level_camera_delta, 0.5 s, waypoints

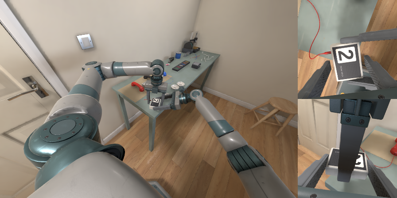R 52 496 491, -87 44 22, 24 0 97, 89. L 43 489 489, 0 100 0, 97 0 -25, 81. Camera 1365, 0 68 74, 100 0 0

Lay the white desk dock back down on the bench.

R500500500500500500490 L500505500500500500460
